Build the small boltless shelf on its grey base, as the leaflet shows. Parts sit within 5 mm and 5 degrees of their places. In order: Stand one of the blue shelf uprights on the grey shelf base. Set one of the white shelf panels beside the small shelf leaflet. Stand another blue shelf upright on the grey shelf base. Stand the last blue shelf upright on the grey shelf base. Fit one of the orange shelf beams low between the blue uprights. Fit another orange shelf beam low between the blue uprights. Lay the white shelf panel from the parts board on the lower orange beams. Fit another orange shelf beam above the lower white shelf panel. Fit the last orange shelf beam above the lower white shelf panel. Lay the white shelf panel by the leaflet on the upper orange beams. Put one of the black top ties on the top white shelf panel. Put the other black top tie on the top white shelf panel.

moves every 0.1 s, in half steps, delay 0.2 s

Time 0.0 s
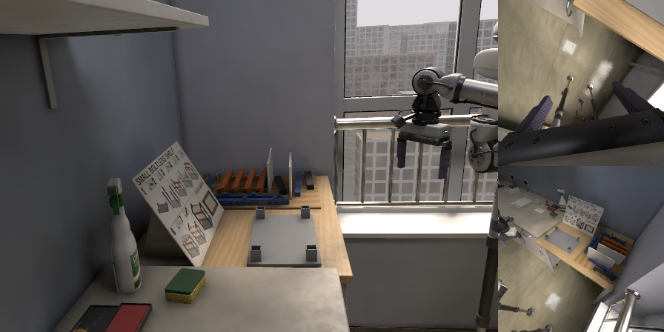C517 R610588505498600499446500584110e684552458

hold
R500494500
R500480500e500482500
R500464500e500464500
R500458500e500456500
R500464500e500460500
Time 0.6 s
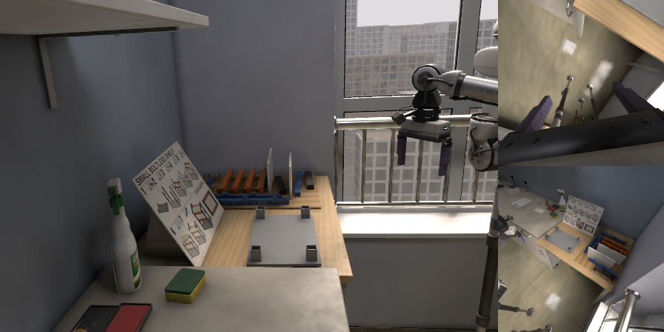C517 R610582505498600499446500584110e684548458

R500476500e500472498
R500490500
hold
hold
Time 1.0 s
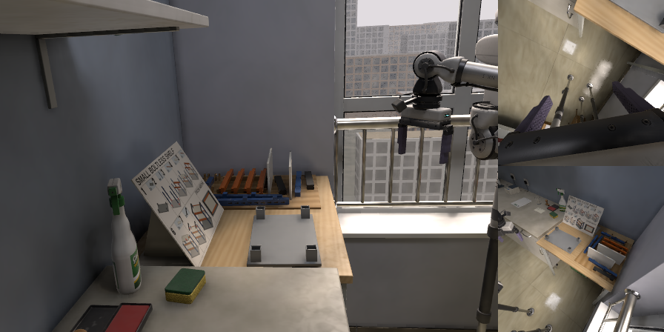C517 R610578505498600499446500584110e684542458

hold
R502510520506504499500
R503522542514510498500
R503532560522514495500
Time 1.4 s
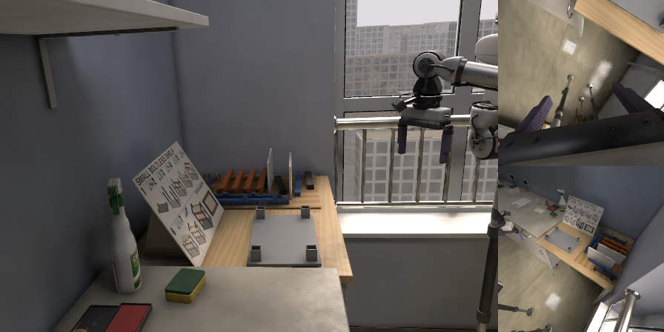C517 R610579508499600502447497585110e683543458

R505538572525516493500
R508540580527518489500
R510536579528520485500
R513532573528520481500
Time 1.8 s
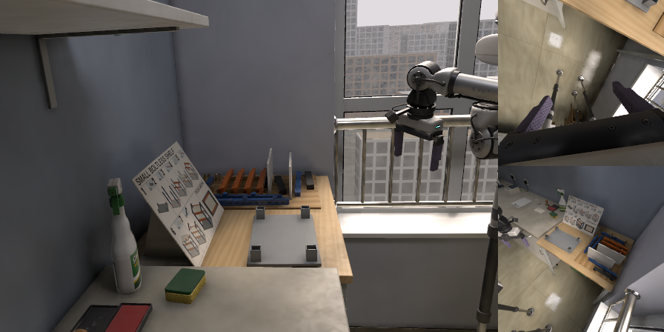C517 R611587521505598518456486589110e675550455

R514526567523518477500
R515518557521518473500
R516512548519518472500
R517506542517518470500
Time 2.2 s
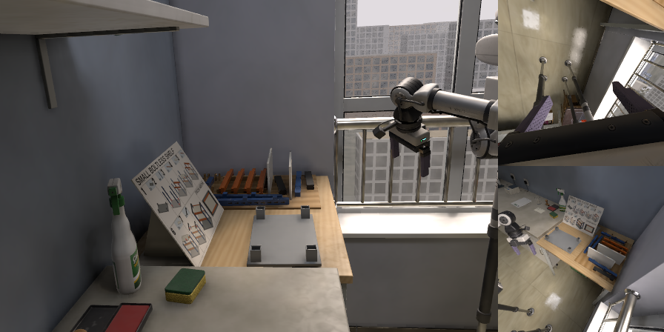C517 R615593537529589535467475591110e662556454

R517500538517518470500
R516494534517518472500
R516486532519518474500
R518478530519520476500
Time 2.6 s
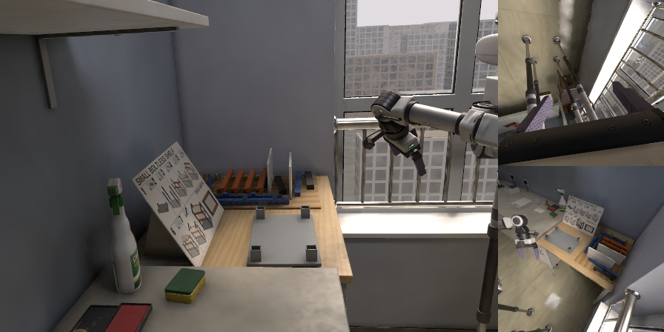C517 R618592545552576539474470592110e648561456

R517472526521522475500
R517464524523522477500
R517458522526520479500
R518452518526520481500
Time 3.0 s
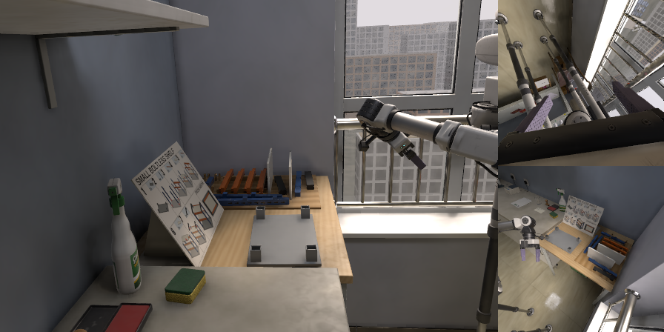C517 R622585551571558540482459590110e638567459

R516448516526520483500
R516448516528522483500
R516448514528522483500
R516448512526522483500
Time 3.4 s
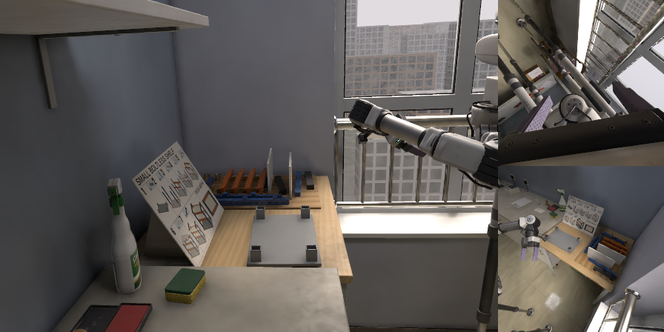C517 R625575554582542538489445583110e630573463

R513448510524524483500
R511450511524524481500
R511452509524524481500
R511452507524524481500
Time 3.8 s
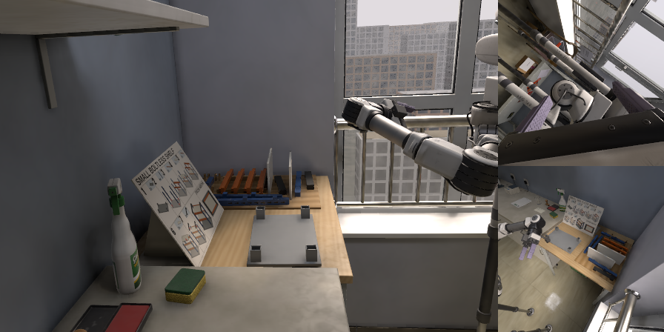C517 R628564556593524529495432573110e621578469

R509452507524524481500e460514535
R507454505524524481500e462514535
R506456503524524481500e464518535
R504458503522524481500
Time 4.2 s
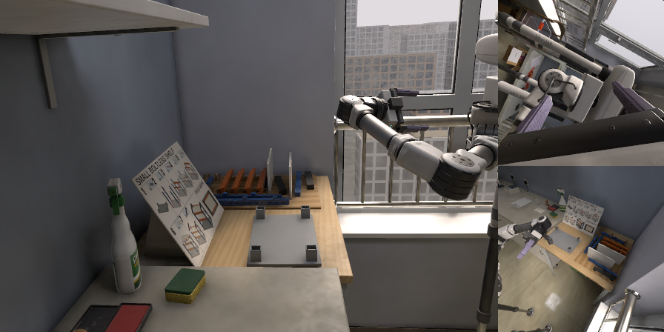C517 R630553557599504512497419558110e613582476

R502460502522526481500
R500462502522526481500
R498464500522526483500
R498468498520528483500
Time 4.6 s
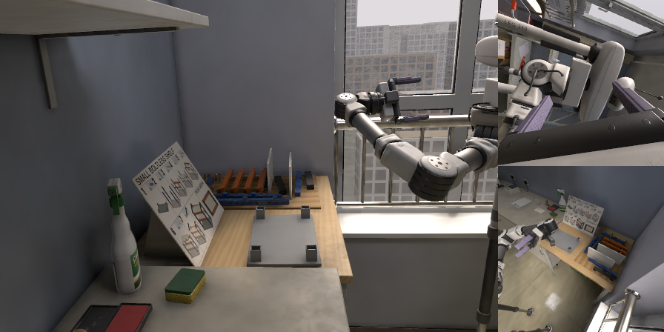C517 R631544558599490492495411545110e605586486

R496470497520528481500e467530558
R494472497520528480500e467556575
R492474497518528480500e470566582
R490476497518528482500e474556584
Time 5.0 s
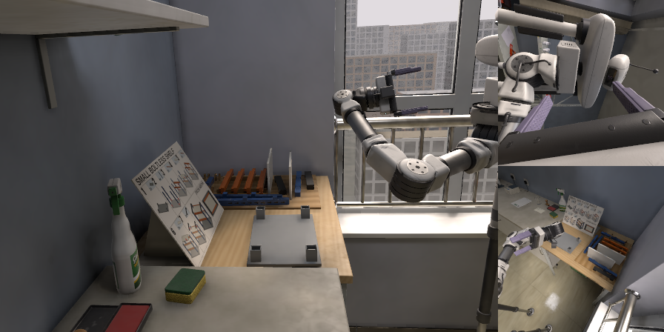C517 R630538557594482472492406533110e597593499

R488478497520528481500e480554585
R488482499522528481500e485556596
R486486500522526483500e489546594
R484490500522528485500e493538593
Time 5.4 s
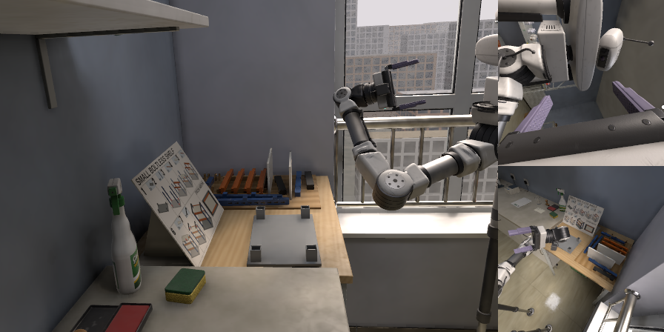C517 R627534556583476449485403521110e593606518

R484492500520530485500e500538599
R482494500518530486500e508538604
R480498500518530486500e514536603
R478500503518530486500e520532602
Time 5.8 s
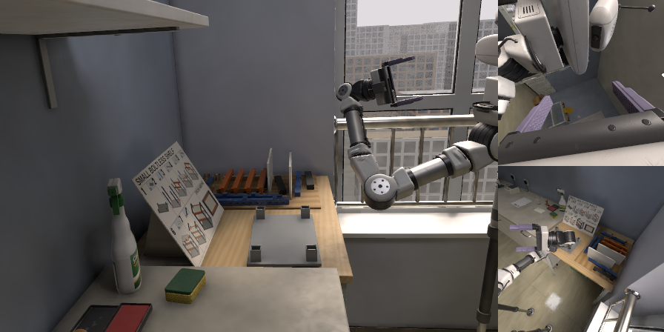C517 R623532556567477429477403510110e593614540

R479502507518530486500e521522590
R479504509516532484500e526522585
R477508511516532482500e535526588
R475510513516530480500e543526590
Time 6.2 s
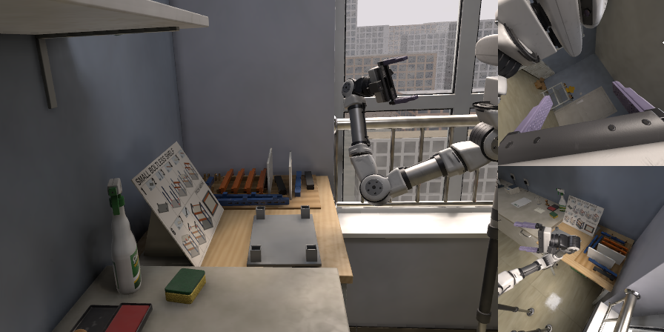C517 R618533557546482413468405503110e598619560

R474512517516530480500e546520583
R474514519516530480500e543514573
R474516521516530480500e547512573
R473520523516530482500e553510576
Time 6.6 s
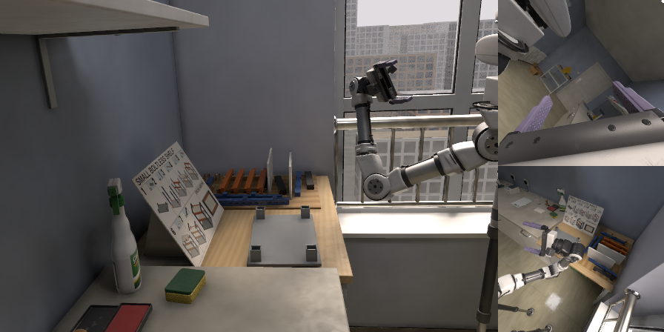C517 R612535561523488403454411500110e607623578

R473522527516530482500e559508573
R474524531514530482500e565506571
R474524533514530482500e568504566
R472528538514532482500e570502562
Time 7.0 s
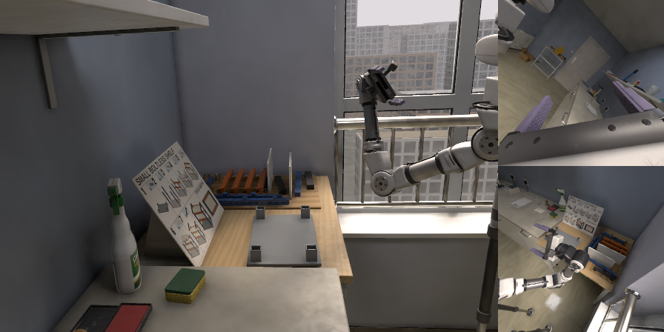C517 R606540566500498400443418502110e620625594

R473530542514532482500e572500560
R473532546514532482500e573496556
R473534548516532482500e575492551
R476536549516530484500e576488547
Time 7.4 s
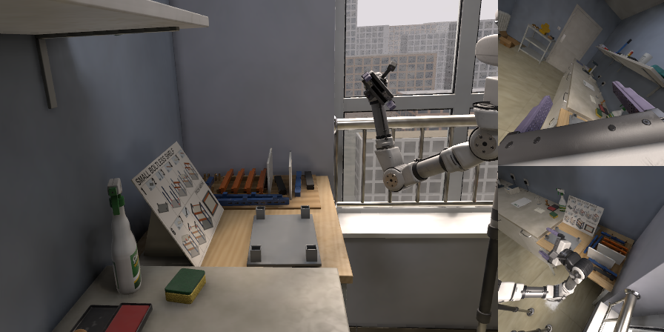C517 R600548577474512404432427509110e636625607

R476538553518530484500e578484545
R477540557518530484500e577480541
R479542559518530484500e577478537
R479546559520530481500e576474533
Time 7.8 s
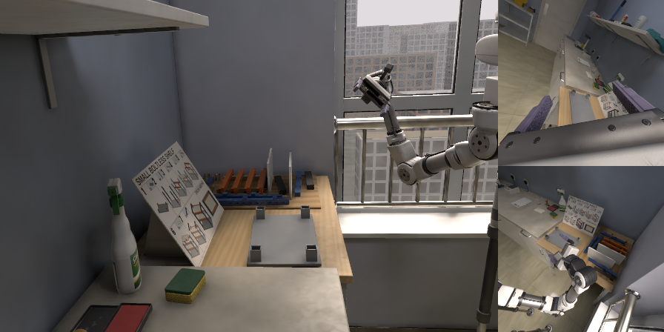C517 R595555587458526413427433515110e652622616

R481546561520530481500e576468531
R481546563520530483500e578466527
R483548562520528483500e571466522
R486548564520528483500e554474514
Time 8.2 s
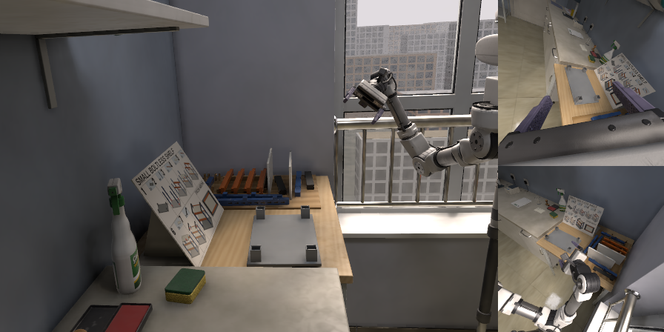C517 R591566601445545429423441523110e669616623

R487544560518528486500e535484508
R490528537513518490500
hold
hold
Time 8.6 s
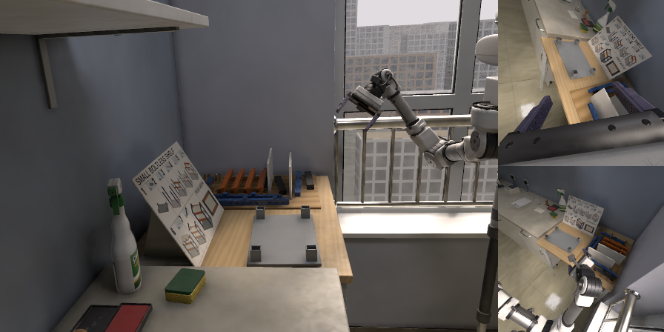C517 R588575612439558446422445529110e677612625

hold
hold
R495522527507512495500
R488542554517524488500e529490503
R489544560519528488500e543476507
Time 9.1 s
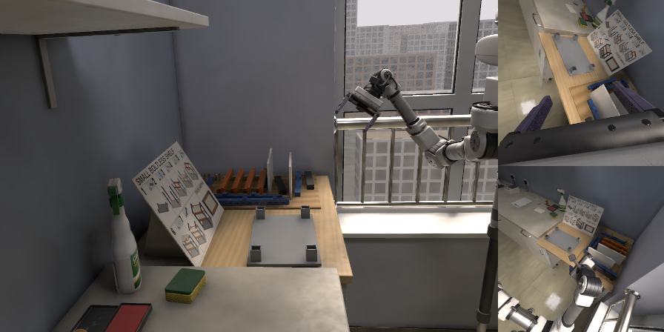C517 R587577615438561450422446531110e678611625

R492536553517524490500e537478506
R495528541513518492500
R495520527507512495500
R498510514504508498500
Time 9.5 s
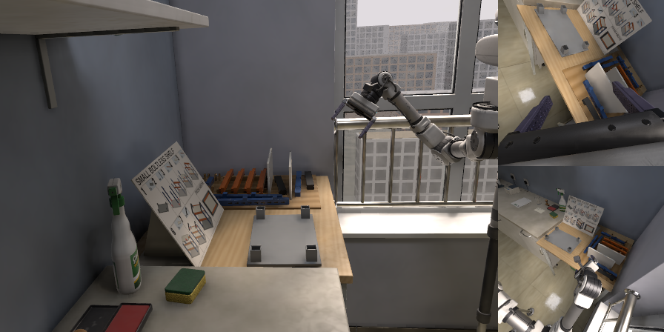C517 R586585626436571469424448538110e685608626

hold
hold
B501500500
B507502500
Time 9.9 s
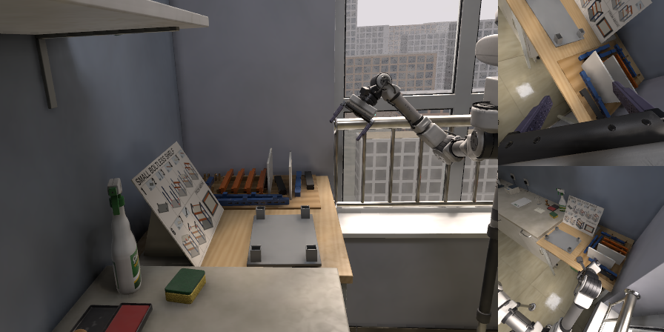C517 R585586628436572473424448540110e685608626

B519505499
R496502498 B533509498
B545512497
B553514497
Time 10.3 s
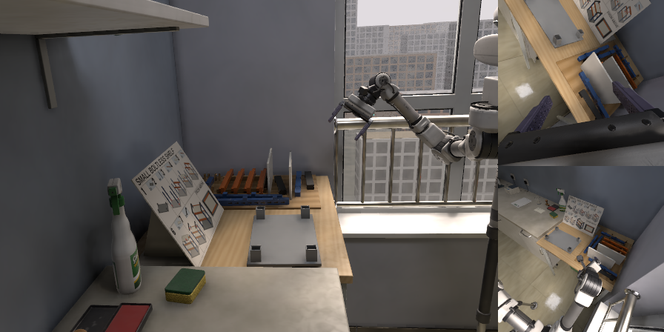C517 R578586627436572473425448540110e678608625

B557514496
B559515496
B557515496
B551513497
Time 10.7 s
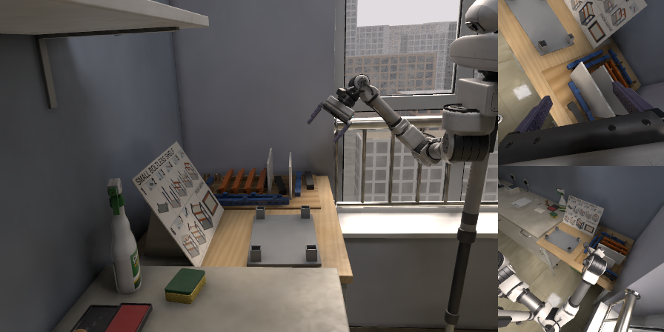C517 R554586625436572473425448541110e654608621

B542511498
B531508498
B518505499
hold
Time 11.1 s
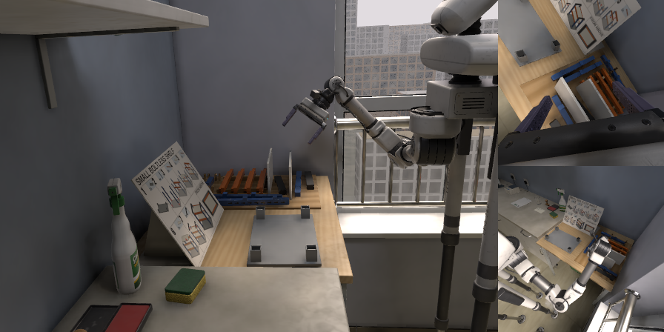C517 R536586623436572474425448541110e635608619

hold
hold
hold
hold
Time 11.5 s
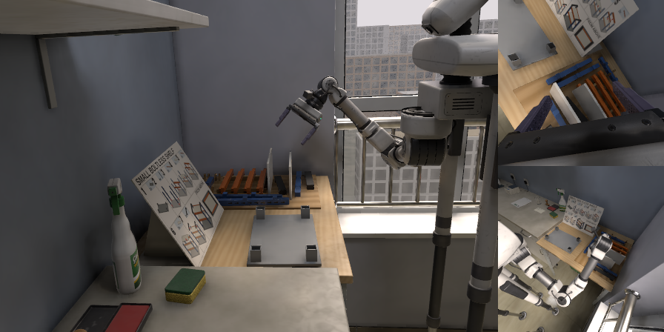C517 R534586623435572474425448541110e634608618

hold
hold
R493496493501506496460
R486492486501514494460
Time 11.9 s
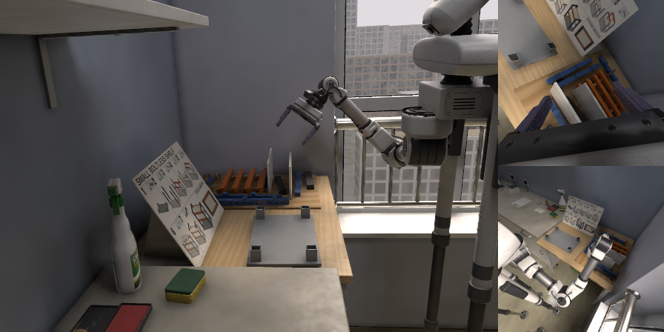C517 R534586623436572474425448541110e634608618

R481488480503522492460
R479484477505526489460
R476482473506530487460
R473482469506532487460
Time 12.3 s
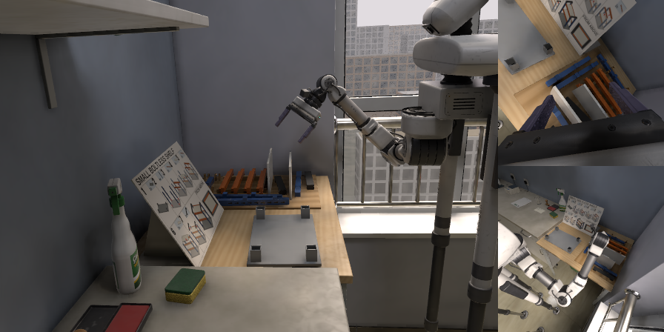C517 R530583619437576485429452551077e632602620

R471482470505534489467
R470486474505534489500
R470490476507534491500
R469494478507536491500
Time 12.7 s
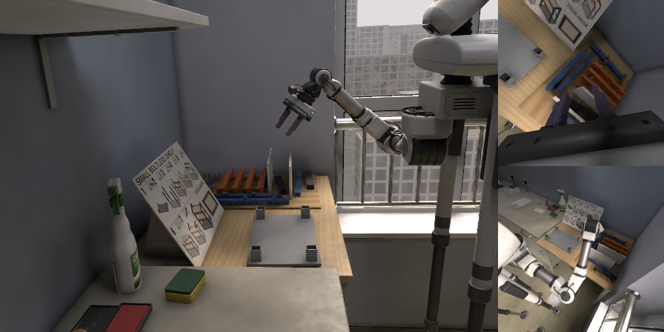C517 R525580613442581502438455564030e626590623

R469498480505536491500e464436503
R465506483505534489500e470424500
R464512489505534489500e465420495
R464518491504532487500e458422490
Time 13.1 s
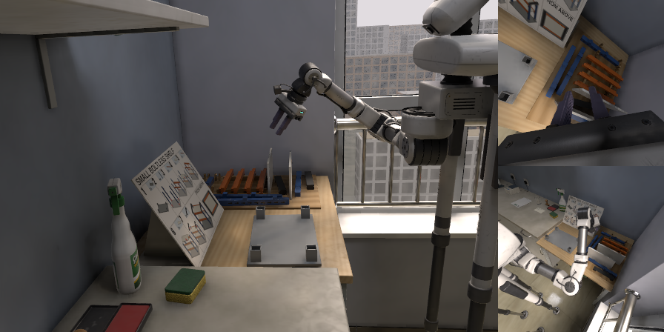C517 R518579609451585520454455576030e618576624

R463522495502532486500e445436486
R459526498500532484500e439442480
R458528502499532482500e434444475
R458528506497530480500e430460474
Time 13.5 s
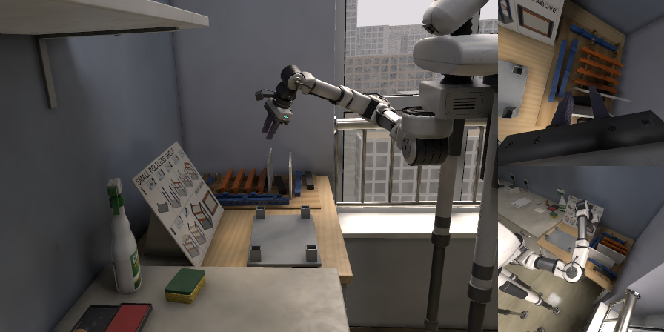C517 R510584608467588533470457585030e607561621

R459532510493528481500e429464470
R461538512491526479500e433474469
R467542511489526479500
R473548510487524480500
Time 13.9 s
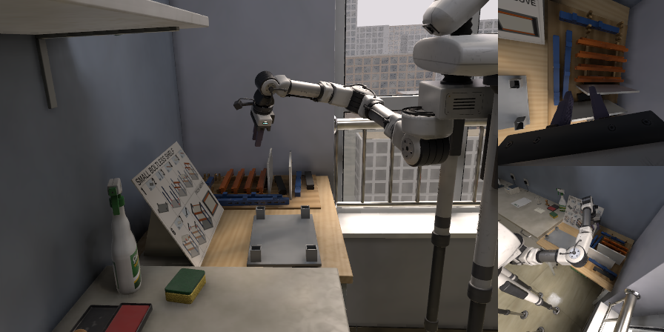C517 R501590609488593536484463591030e591553614

R477554509483522478500e444510474
R481558511481522478500e445508471
R487560508479520481500e452512475
R491566507477520483500e457526480
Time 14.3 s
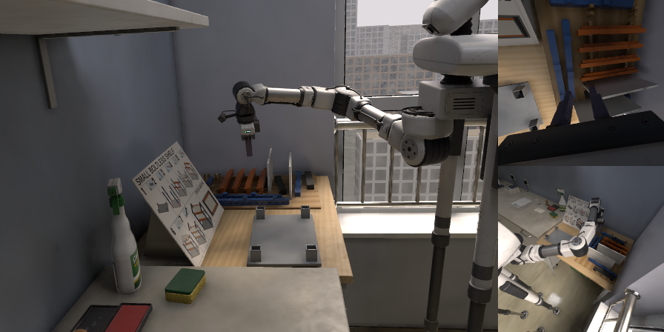C517 R495603612512597523498477597030e578555609

R495572509475518483500e459544484
R499578506474516486500
R504574501480512491500
R510564501491506495500
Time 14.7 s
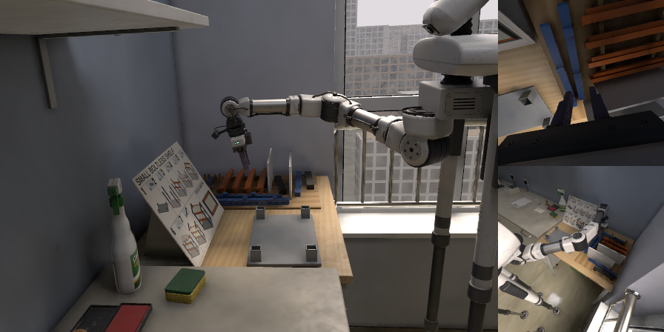C517 R494618614527596502510495599030e569564605

R512550500
R510536499500500500500
R506520497
hold
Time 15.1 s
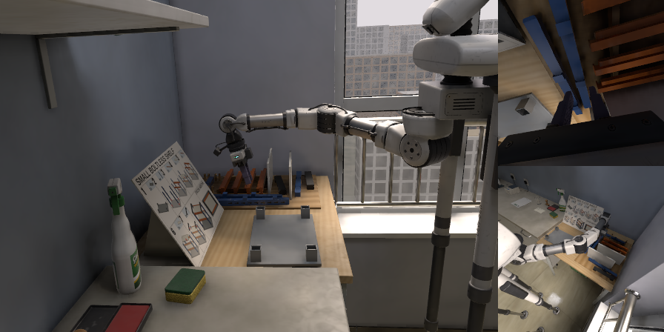C517 R496630613529596497513499599030e570570606

hold
hold
R506518499
R512536498
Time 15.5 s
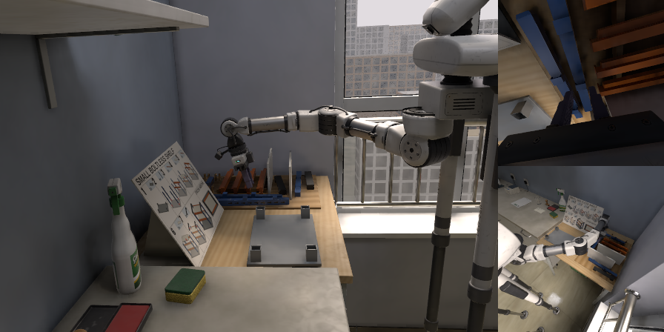C517 R496630613529596497513499599030e570571607

R514548498
R514548498
R512540498
R508528499
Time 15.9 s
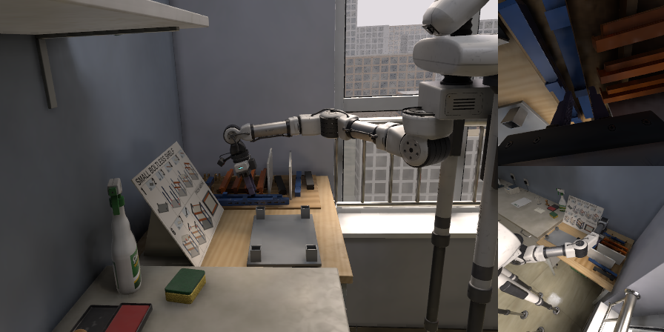C517 R499641613529596498513499599030e573575609

R504514499
R502506500
hold
R500502500500500500481
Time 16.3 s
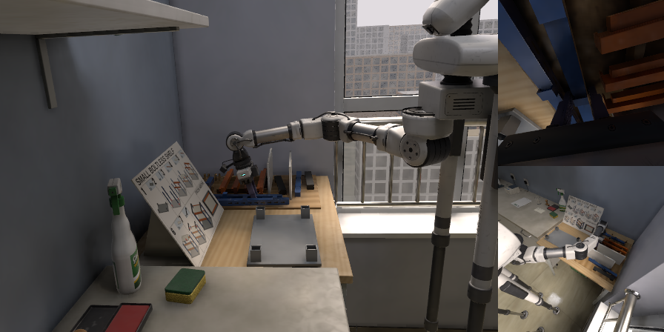C517 R500644613529596497513499599030e574577610

hold
hold
hold
hold
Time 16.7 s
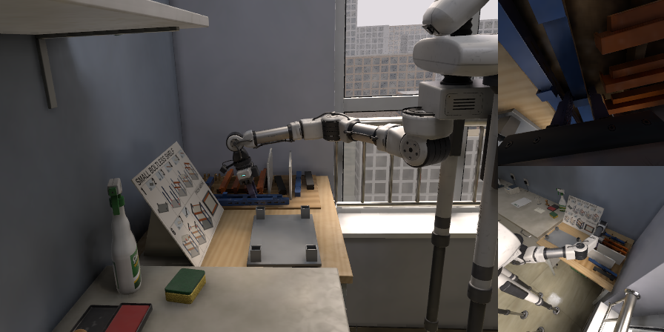C517 R500644613529596497513499599022e574577610

hold
R500498500
R500492500
R500484500
R500470500
R500458500
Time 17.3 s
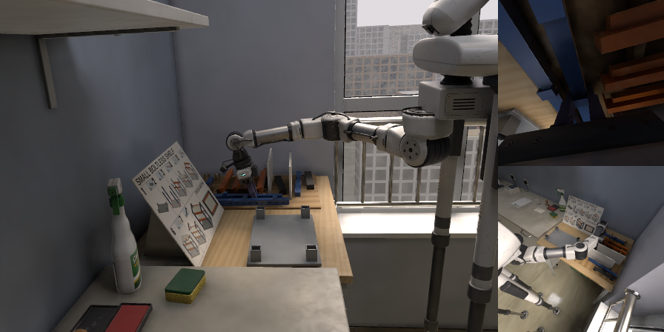C517 R500642613529596497513499599022e574576610

R500454500
R500460500
R500476500
hold
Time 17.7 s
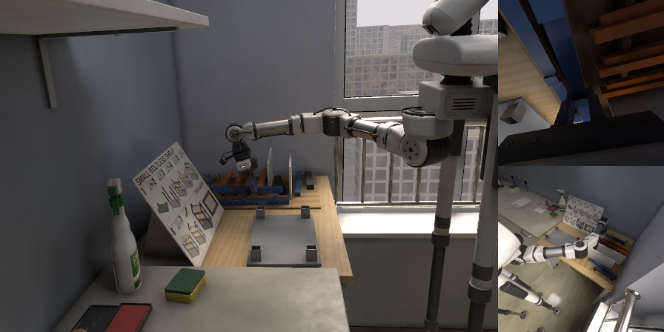C517 R500633613529596498513499599022e574572610

R500498500
hold
R500496500
R500478500
R500456498498500502500
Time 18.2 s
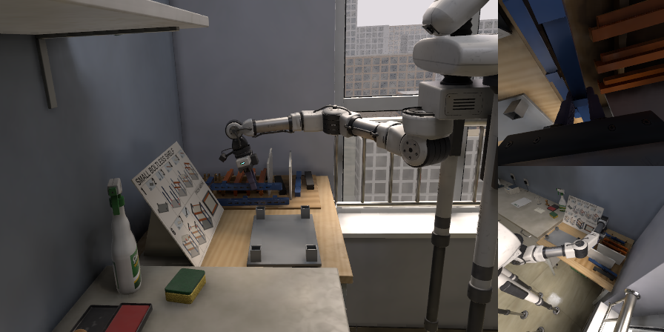C517 R500632613529596497513499599022e574571610

R495438493491496507500
R492432487482492513500e515468504
R489428479474488518500e519464505
R488428473473488520500e521472507
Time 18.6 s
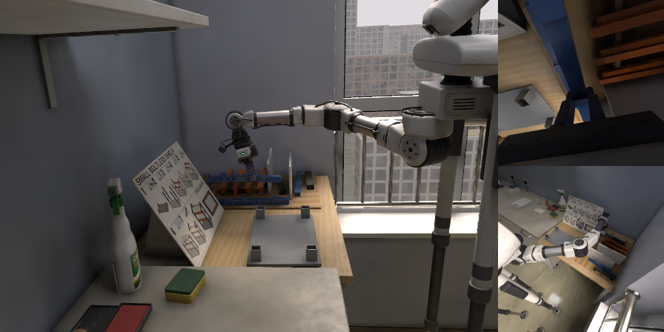C517 R499619611523597489508509599022e576565610

R489430463473486522500
R489434453473486522500
R491440439473486524500
R494446428473486524500
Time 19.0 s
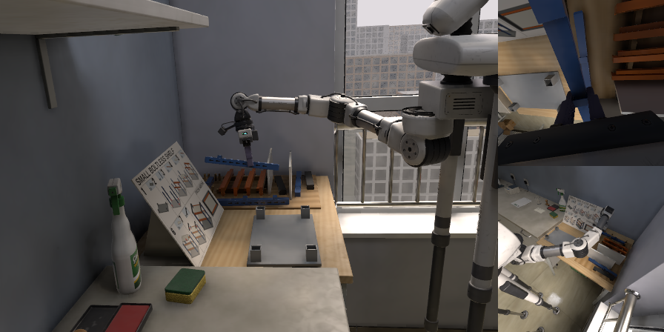C517 R497606603511596473497527596022e581561612

R496450416475484524500
R497452406477484525500
R498456399478484527500
R498460399478484527500
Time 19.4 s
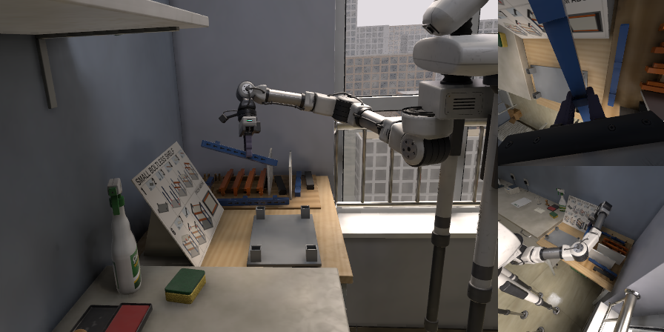C517 R496595585497590457479542588022e586563615

R500464399480484529500
R500468399482484529500
R502472401486482530500
R502478403488482532500
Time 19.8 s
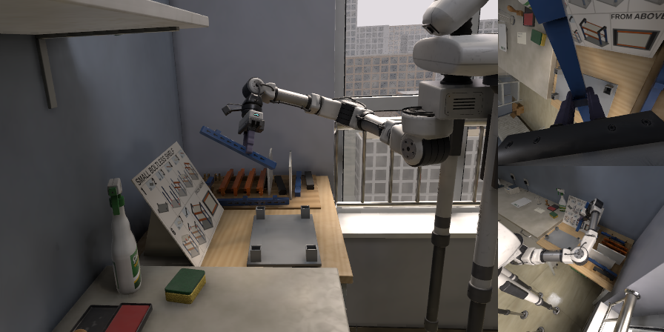C517 R495587563485581443459547578022e588569617

R505482404488482532500
R507486404488480530500
R507490406490480530500
R507494406490478530500
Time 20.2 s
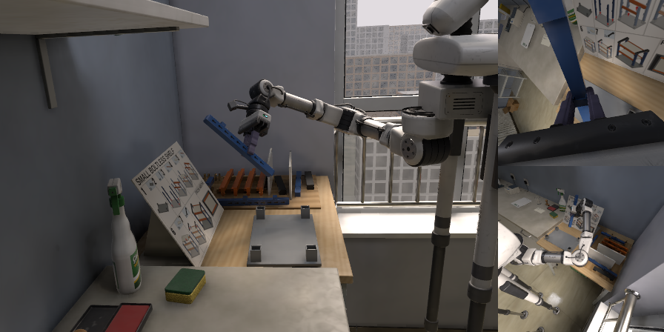C517 R496583541477571434438541567022e587575617

R509500408490476528500
R510506412490474526500
R510512418487474524500
R511518422487472522500
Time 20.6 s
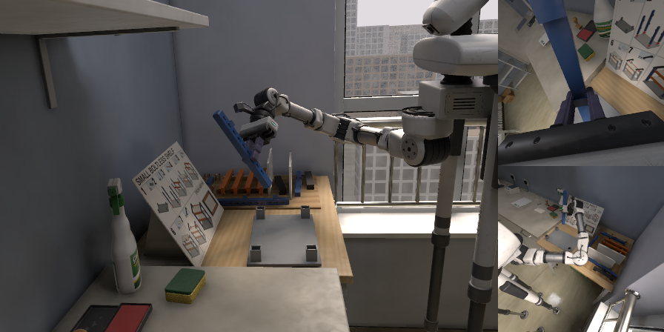C517 R498583521476561425419530551022e581584614

R509524432487472522500
R506528441485474522500
R501532451483474523500
R499536462483476523500
